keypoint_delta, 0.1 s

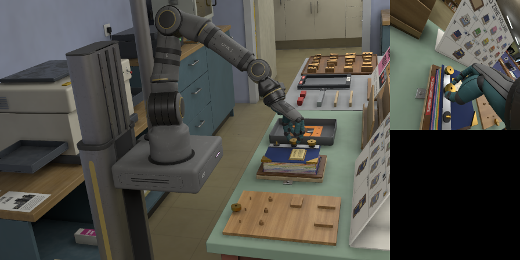R 230 512 1261, 0 100 0, 62 0 -78, 10, tips 14 24 104, 14 55 105, 5 38 53. Base. Camera 588, -3 34 94, 99 10 0

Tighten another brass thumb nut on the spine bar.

R502502501515500496480500503t502511497i501488496m500500500 B500500500
